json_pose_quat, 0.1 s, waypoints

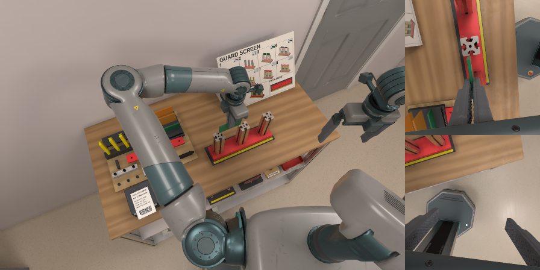R 380 -205 378, 0 0 -100, 0 -100 0, 128. L 516 143 244, 0 1 -100, -91 -41 -1, 5. Base. Camera 25 229 1084, 46 3 -89, 1 -100 -3
{"right": {"position": [0.380, -0.205, 0.378], "rotation": [0.001, -1.000, 0.002, 0.002], "gripper": 0.128}, "left": {"position": [0.516, 0.143, 0.244], "rotation": [0.004, -0.839, 0.544, 0.002], "gripper": 0.005}, "base": [0.000, 0.000, 0.000]}

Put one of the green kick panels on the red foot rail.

{"right": {"rotation": [0.004, -1.000, 0.002, 0.004]}, "left": {"position": [0.514, 0.134, 0.232], "rotation": [0.002, -0.841, 0.541, 0.000], "gripper": 0.000}, "base": [0.000, -0.001, -0.001]}
